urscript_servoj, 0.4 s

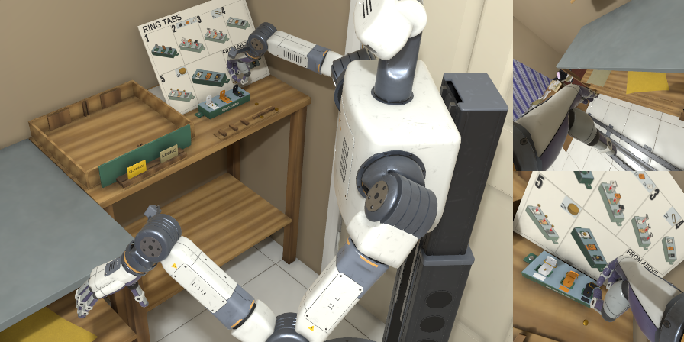R joints -26 56 44 75 46 -58 20, 324 -792 851, 0 1 -100, 59 -80 -1, 1, tips 18 34 106, 19 55 108, 7 45 64, -10 42 57, -22 41 52. L joints 31 14 -20 103 11 -92 23, 602 167 911, 0 0 -100, -100 0 0, 96, tips 15 12 123, 21 -106 124, 4 -106 125, -13 -107 122, -28 -104 102. Torso joints 707. Camera 375 1083 1978, -5 -78 -62, -100 5 2
servoj([-0.4571, 0.9708, 0.7698, 1.3041, 0.7974, -1.0194, 0.3471]) # right
rq_move(253) # right
set_thumb([0.018, 0.034, 0.106]) # right
set_index([0.019, 0.055, 0.108]) # right
set_middle([0.007, 0.045, 0.064]) # right
set_ring([-0.010, 0.042, 0.057]) # right
set_little([-0.022, 0.041, 0.052]) # right
servoj([0.5385, 0.2459, -0.3549, 1.8000, 0.1899, -1.6107, 0.3939]) # left
rq_move(0) # left
set_thumb([0.015, 0.012, 0.123]) # left
set_index([0.021, -0.106, 0.124]) # left
set_middle([0.004, -0.106, 0.125]) # left
set_ring([-0.013, -0.107, 0.122]) # left
set_little([-0.028, -0.104, 0.102]) # left
set_torso([0.707])

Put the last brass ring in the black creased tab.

servoj([-0.3892, 1.0012, 0.7033, 1.1823, 0.8221, -0.9578, 0.2950]) # right
rq_move(255) # right
set_thumb([0.019, 0.038, 0.105]) # right
set_index([0.020, 0.052, 0.106]) # right
set_ring([-0.011, 0.043, 0.057]) # right
set_little([-0.021, 0.041, 0.052]) # right
